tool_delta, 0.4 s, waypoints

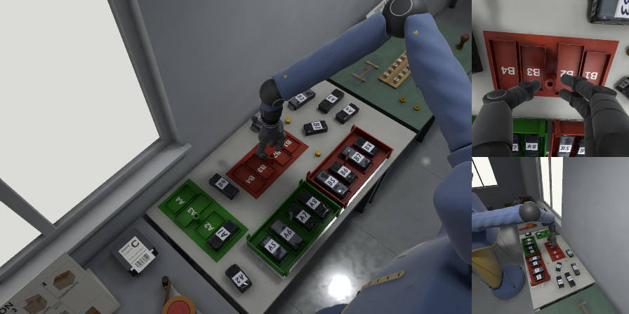R 62 1311 859, 0 100 1, 68 -1 73, 36, tips 0 -30 177, 15 28 178, -15 28 178. Base. Camera 1402, -5 84 54, 100 6 0

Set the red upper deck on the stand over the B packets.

R493498509501500501501t500500500i500500500m500500500 B500500500
